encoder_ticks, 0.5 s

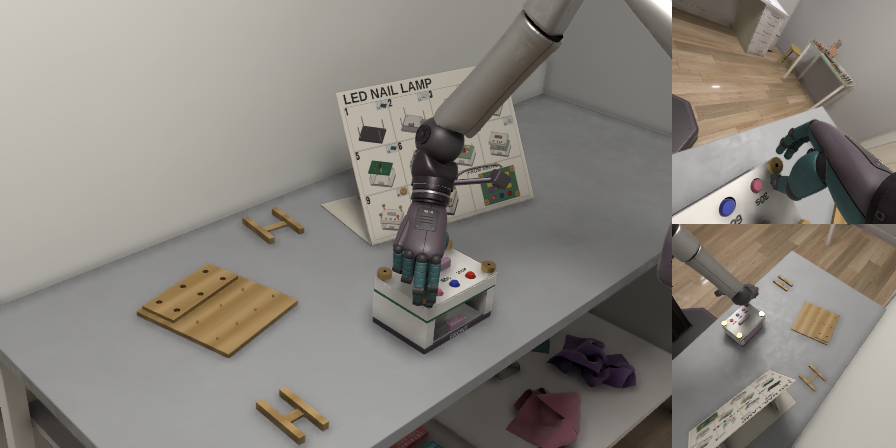R joints -7 62 14 87 32 48 -134, 458 234 115, 1 1 -100, -56 83 1, 28, tips 15 25 125, 24 68 126, 6 68 125, -10 40 65, -21 39 59. Torso joints 815. Base. Camera -275 1161 891, 62 -61 -49, -69 -73 3
1965,2755,2205,3038,2410,2599,526,28,15,25,125,24,68,126,6,68,125,-10,40,65,-21,39,59,815,0,0,2048

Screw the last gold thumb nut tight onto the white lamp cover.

1918,2797,2191,2939,2282,2740,460,5,16,34,123,23,60,125,6,63,124,-10,41,66,-21,39,59,815,0,0,2048
